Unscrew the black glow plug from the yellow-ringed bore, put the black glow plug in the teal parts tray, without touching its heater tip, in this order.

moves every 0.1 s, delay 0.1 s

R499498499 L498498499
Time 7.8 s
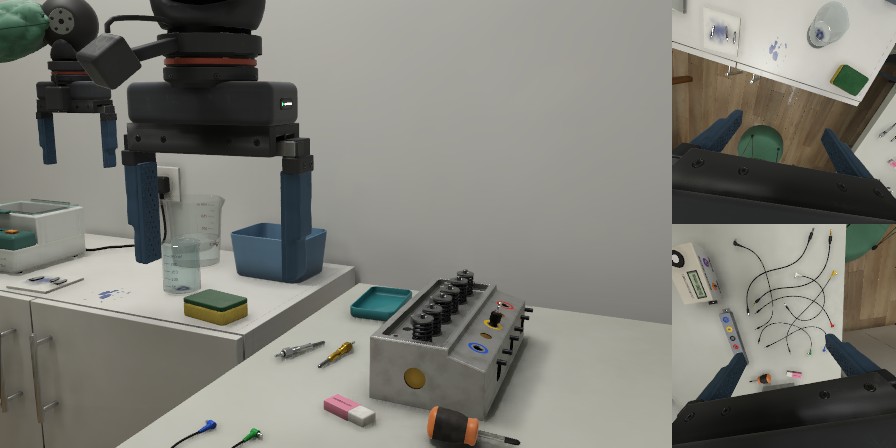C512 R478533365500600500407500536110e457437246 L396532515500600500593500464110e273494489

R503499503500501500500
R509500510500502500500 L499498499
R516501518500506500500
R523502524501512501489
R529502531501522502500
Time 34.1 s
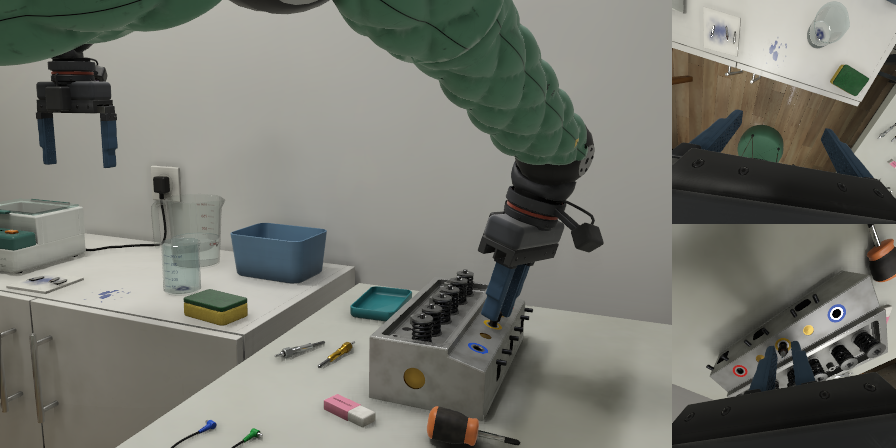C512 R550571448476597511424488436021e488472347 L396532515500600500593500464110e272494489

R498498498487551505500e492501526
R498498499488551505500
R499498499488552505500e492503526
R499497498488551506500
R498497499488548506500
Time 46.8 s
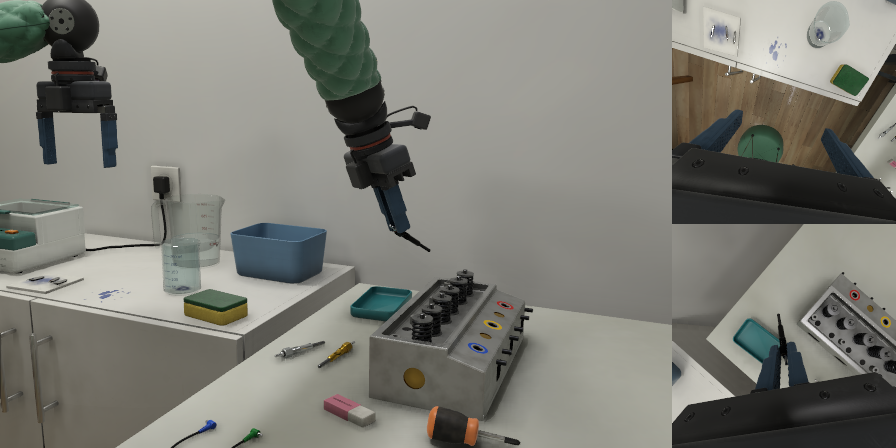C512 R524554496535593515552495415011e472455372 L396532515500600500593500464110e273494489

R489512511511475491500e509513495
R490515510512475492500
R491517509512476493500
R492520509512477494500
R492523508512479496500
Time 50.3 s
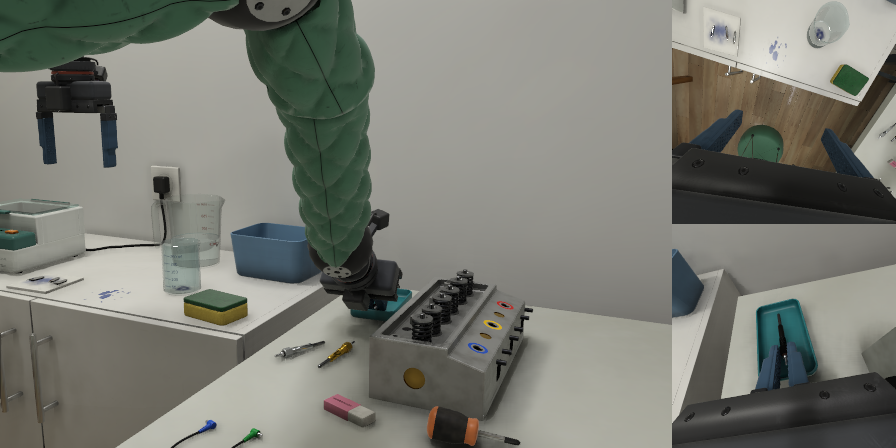C512 R517587505528563572593500464011e483474364 L396532515500600500593500464110e273494489

R499498499
hold
R499494499
R499486498
R498477496
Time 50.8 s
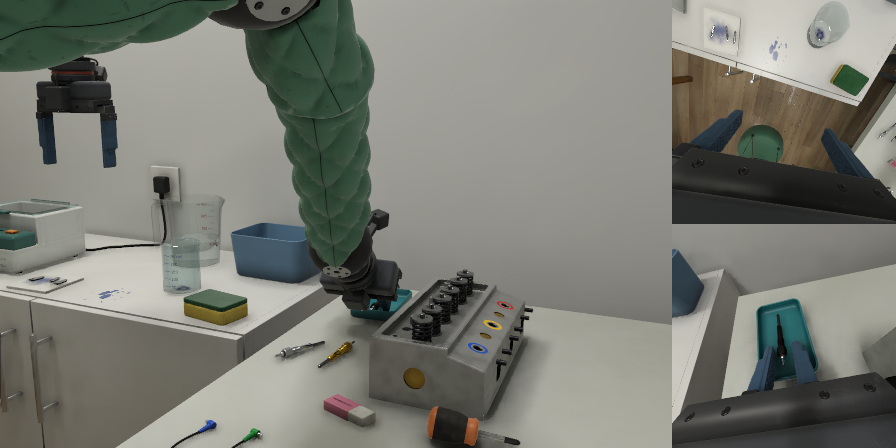C512 R516586505528563572593500464024e483474364 L396532515500600500593500464110e273494489

R496470493
R495467488
R494468484
R493474483
R494481485500500500500
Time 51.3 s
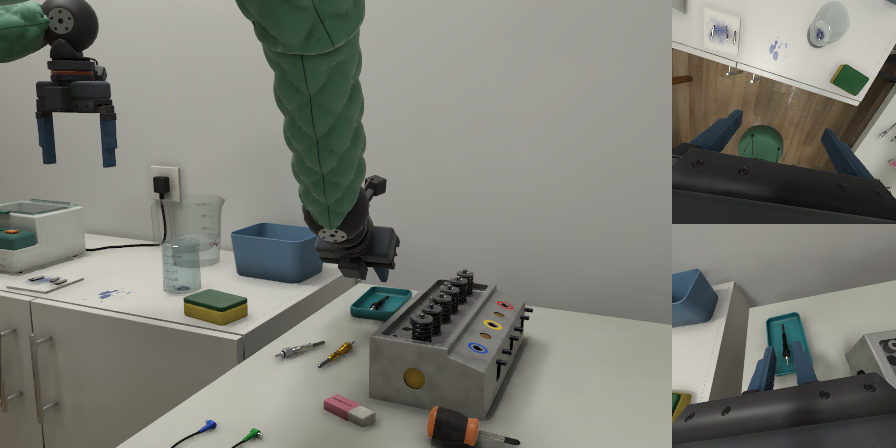C512 R515572500528563573593500464024e480460359 L396532515500600500593500464110e273494489

R495488489
R497494494
hold
hold
hold
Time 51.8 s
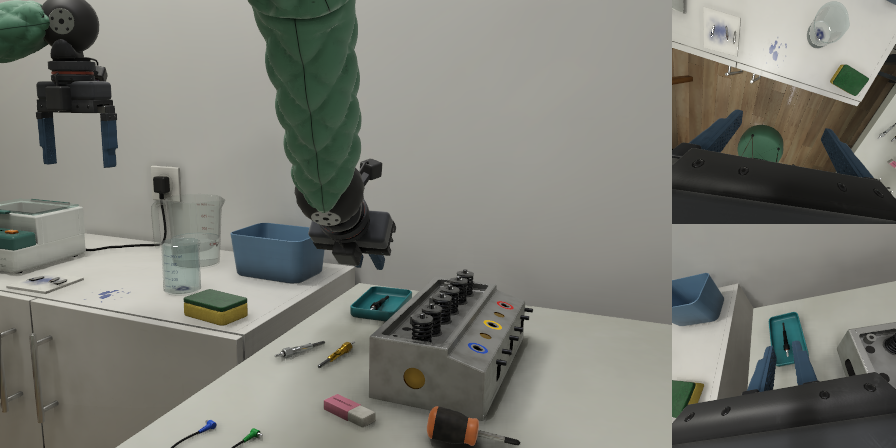C512 R513567496528563573593500464024e480455354 L396532515500600500593500464110e273494489

hold
hold
R500497498
hold
R499498499
hold
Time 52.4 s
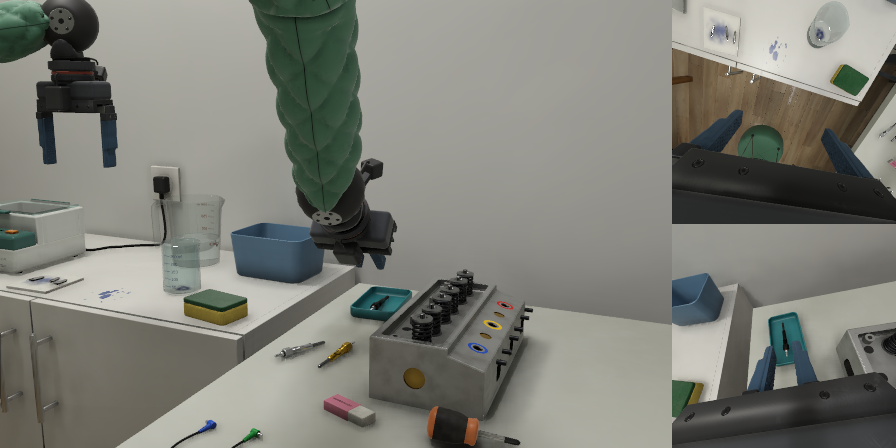C512 R513567496528563573593500464024e480455354 L396532515500600500593500464110e273494489

hold
hold
hold
hold
hold
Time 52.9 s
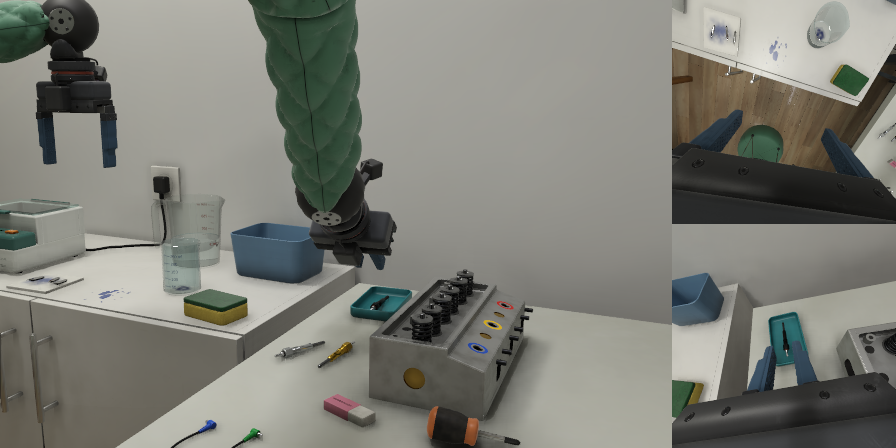C512 R513567496528563573593500464024e480455354 L396532515500600500593500464110e273494489

hold
hold
hold
hold
hold
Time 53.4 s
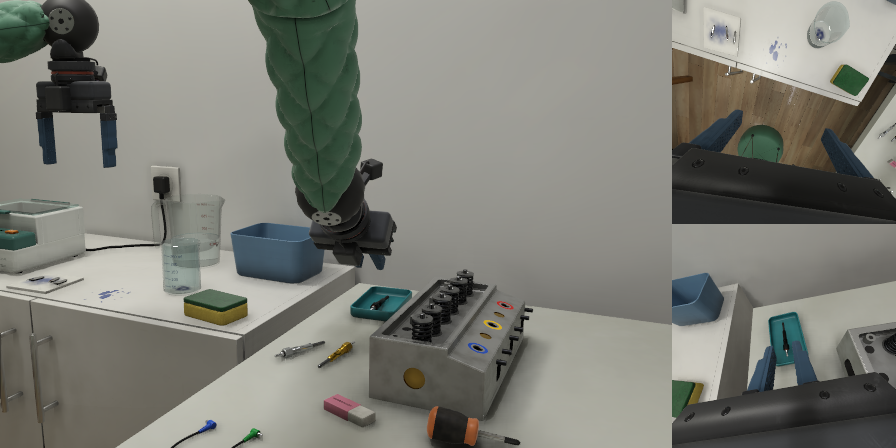C512 R513567496528563573593500464024e480455354 L396532515500600500593500464110e273494489

done
